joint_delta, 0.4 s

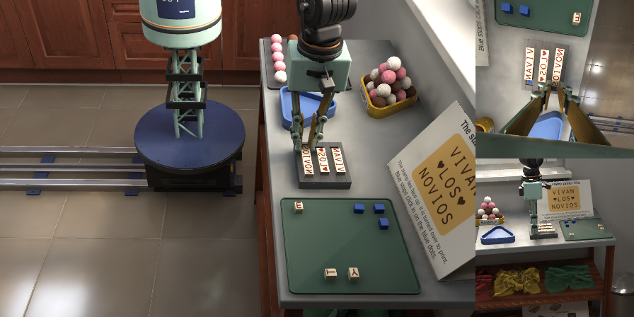R joints -26 56 97 0 27 26, 761 361 52, 0 0 -100, 0 -100 0, 19. Torso joints 231. Base. Camera 1583 189 751, -73 1 -68, 0 100 1

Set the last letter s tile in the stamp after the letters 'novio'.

R500500501500498500510 B500500500
